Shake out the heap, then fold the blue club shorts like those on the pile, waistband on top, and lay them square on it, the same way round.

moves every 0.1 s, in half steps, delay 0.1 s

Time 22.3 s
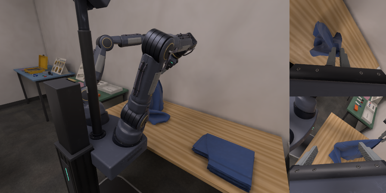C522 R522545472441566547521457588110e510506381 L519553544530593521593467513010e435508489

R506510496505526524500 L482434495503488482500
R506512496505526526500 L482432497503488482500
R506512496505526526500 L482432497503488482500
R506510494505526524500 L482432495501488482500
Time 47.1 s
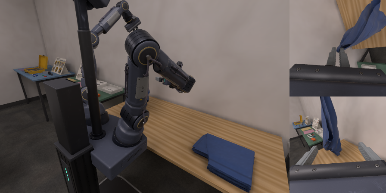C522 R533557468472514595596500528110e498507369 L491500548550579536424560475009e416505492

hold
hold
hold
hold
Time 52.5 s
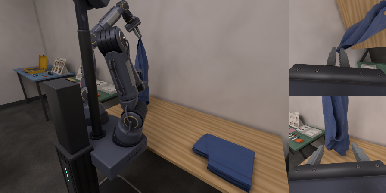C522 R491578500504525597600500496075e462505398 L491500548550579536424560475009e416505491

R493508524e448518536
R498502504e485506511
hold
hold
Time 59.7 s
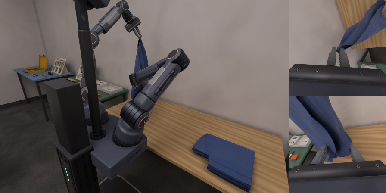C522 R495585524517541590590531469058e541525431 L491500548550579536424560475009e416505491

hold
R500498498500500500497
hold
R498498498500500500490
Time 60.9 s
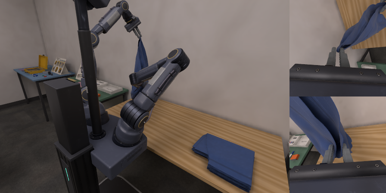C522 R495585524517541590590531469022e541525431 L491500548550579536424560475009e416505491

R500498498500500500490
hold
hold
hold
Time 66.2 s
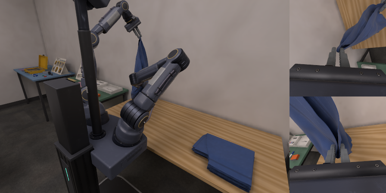C522 R495585524517540590590531469010e541525431 L491500548550579536424560475009e416505491

R498498498500500500495
hold
hold
hold
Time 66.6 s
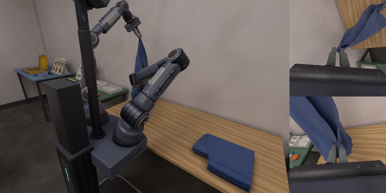C522 R495585524517540590590531469004e541525431 L491500548550579536424560475009e416505491

R500500498
hold
hold
hold
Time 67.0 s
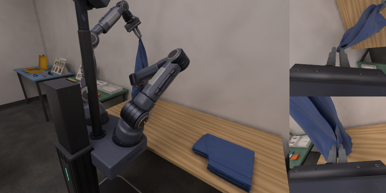C522 R495585524517540590590531469004e541525431 L491500548550579536424560475009e416505491

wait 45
R502496496498500498500 L498496498500498500500
R506494492498500496500 L498496498496494498500
R512490491498498494500 L498496498494488494500
R516488491496498492500 L496496500492484492500
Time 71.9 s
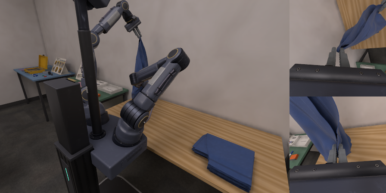C522 R497584524517541590591528470004e541523428 L491499549550579536426560470009e416505491

R521484489494498490500 L496496500490480492500
R525482487495498488500 L498496502488478489500
R529478483493496486500 L498496502487474487500
R533476482493496486500 L496496504483470485500
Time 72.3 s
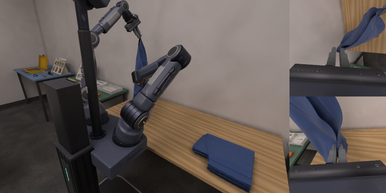C522 R502581521519543588594519470004e539519420 L491499550549578538437562454009e416505490

R535474482493496484500 L496494504483468485500
R535476484493496484500 L496496504483468485500
R535476484491496484500 L496496504483468485500
R533476484491496484500 L496496504485468485500
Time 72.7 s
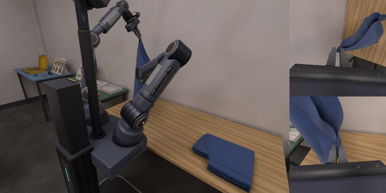C522 R510576518522546586596506473004e535514409 L490499551549578539457560433009e417505490

R533474484491494484500 L496496504485468483500
R533474484491494484500 L496498504483468483500
R531474483493496486500 L496496504483470483500
R533474484493496486500 L496498504483468483500
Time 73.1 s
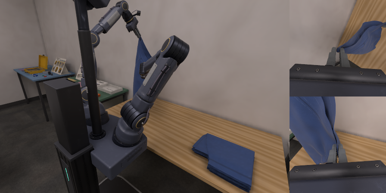C522 R517571515524549584597494476004e529510399 L490499552549577540481555418009e417505490

R531474485491494486500 L496498504485468483500
R531474485491494484500 L496498504485470485500
R529474485491494484500 L496498504483470483500
R529476487491494484500 L496498504483468483500
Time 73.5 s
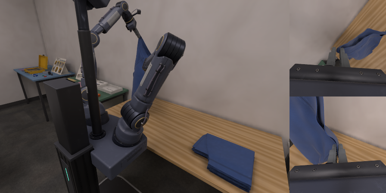C522 R523566512526552582596481481004e523508393 L490499554548577542507545411010e416504490

R527474489491494486500 L496498504485468483500
R527472487491494486500 L498500504485470483500
R527472487491494484500 L496500504483470483500
R527472489489494483500 L494500504483468483500
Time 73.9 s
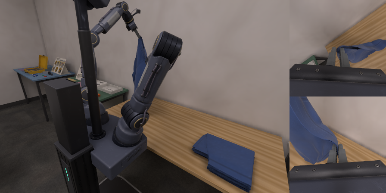C522 R529561510528554579594470487004e520507389 L489499555548576544532531411010e416504489

R525472489489494483500 L496500504483468481500
R522472491491494486500 L496502504485470481500
R522472491491494486500 L496502504485470481500
R522472491491494486500 L496502504483470483500
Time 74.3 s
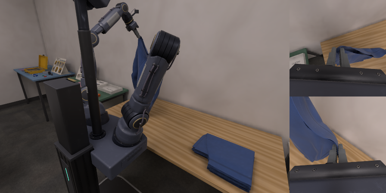C522 R535555509531557576591459494004e518507387 L489500556548575545555515418010e415504488

R522472491489494485500 L498502504483470483500
R520472493489494485500 L496504504485470481500
R518470495491492486500 L496504504485470481500
R518468495491492486500 L494504504485470481500
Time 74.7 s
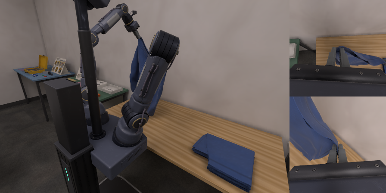C522 R539549508533559574586450502004e518507386 L488501558547575547573497431010e414504488

R518470495489494485500 L496504504485470481500
R516470495489494485500 L496504504483470481500
R514470497491492488500 L496504504483470481500
R514470497491492488500 L496506504485470481500
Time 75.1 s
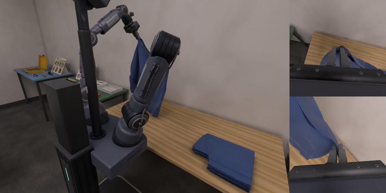C522 R543543507535561571581442511004e519507387 L488502559547574548584479450010e413504487

R514470497489492485500e523508511 L496506502485470481500
R514468499489492485500e525508513 L496506504485470481500
R514468499489494487500 L496508504485470481500
R512466501489494487500 L496508504483470481500
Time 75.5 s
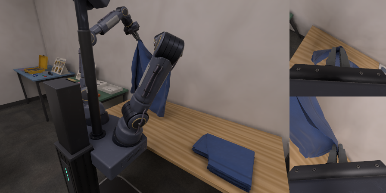C522 R546537507537564567574436520004e523508390 L488504560546573550589463473010e412503486

R510468500489492487500 L494508504485470479500
R510468500489492487500 L494508504485470479500
R510468500489492487500 L494508504485470479500
R510468500489492487500 L496508504485470481500
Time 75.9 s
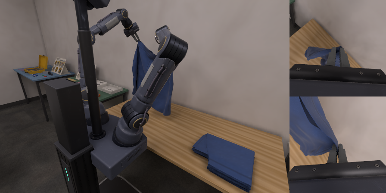C522 R549531508539566564566431530004e527510394 L487507562546573551585448498010e410503486

R510468500489492487500 L496510504485472481500
R508466502489492487500 L496510504485470479500
R506466502491492488500 L496510504485470479500
R506466502489492487500 L496508504485472479500
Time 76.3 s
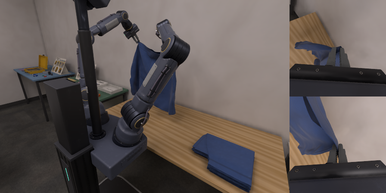C522 R551524509541568561558429540004e530511399 L486509563545572553575437522009e409503485

R508466502489492487500 L496510504485472479500
R508468504489492487500 L496510504485472479500
R506470502490492490500 L496510504485474481500
R504472502490492492500 L496508502487476483500
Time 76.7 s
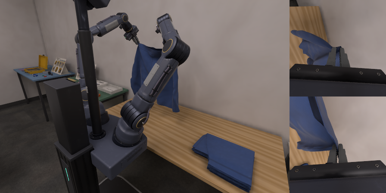C522 R553518510543569558550428549004e532512406 L486512564545571554558431543009e408503484

R504478500492494492500 L496506502491482486500
R502482500494496494500 L496504502493486488500
R502484500496498496500 L496502500494488492500
R500488500496498496500 L498500498496492494500
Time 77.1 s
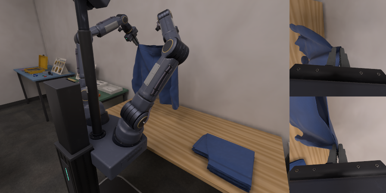C522 R554514510544570556545429554004e532513410 L486513565545571555546430554009e407503484

hold
hold
L498498498500498500500
hold
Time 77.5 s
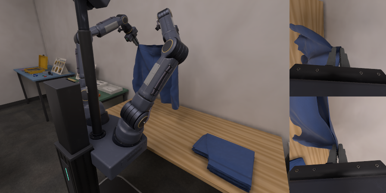C522 R554513510545570555544429555004e532513411 L486513565544571555544429555009e407503484

L498498498
hold
hold
hold
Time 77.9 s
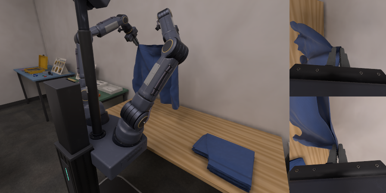C522 R554513510545570555544429555004e532513411 L486513565544571555544429556009e407503484

hold
hold
hold
hold
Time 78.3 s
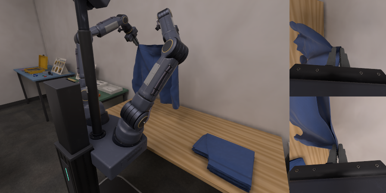C522 R554513510545570555544429555004e532513411 L486513565544571555544429555009e407503484

hold
hold
hold
hold
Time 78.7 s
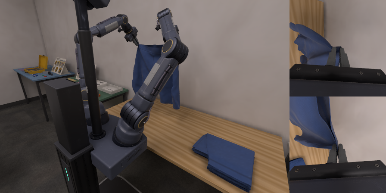C522 R554513510545570555544429555004e532513411 L486513565544571555544429555009e407503484

hold
hold
hold
hold
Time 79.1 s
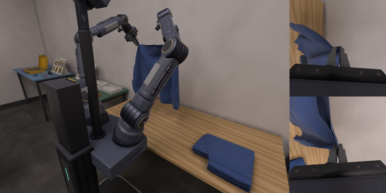C522 R554513510545570555544429555004e532513411 L486513565544571555544429555009e407503484

hold
hold
hold
hold
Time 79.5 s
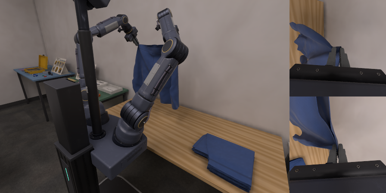C522 R554513510545570555544429555004e532513411 L486513565544571555544429555009e407503484

hold
hold
hold
hold
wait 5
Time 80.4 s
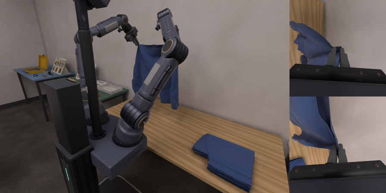C522 R554513510545570555544429555004e532513411 L486513565544571555544429555009e407503484

hold
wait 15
B497501500
B486503500
B470507499
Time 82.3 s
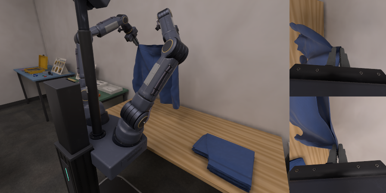C522 R553514510545570555544429555004e531513410 L485513565544571555544430556009e405503483

B456510499
B450512499
B453511499
B463509499
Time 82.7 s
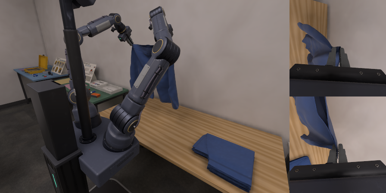C522 R538513497545570555543428555004e515512397 L470512552545571555544429555009e389503471

B478506500
hold
hold
hold
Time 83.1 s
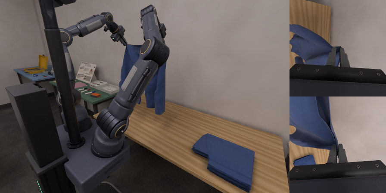C522 R532513493545570555544429555004e511513394 L464513548544571555544429555009e386503467

hold
hold
hold
hold
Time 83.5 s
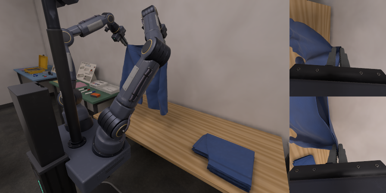C522 R532513493545570555544429555004e511513394 L464513548544571555544429555009e385503467

hold
hold
hold
hold
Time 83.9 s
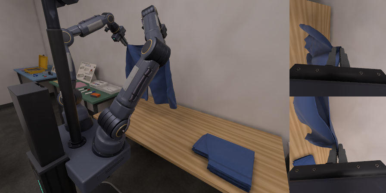C522 R532513493545570555544429555004e511513394 L465513548544571555544429555009e385503467

hold
hold
R527474527521500485500 L519474529521500485500
R550454552535500472500 L537454556537500472500
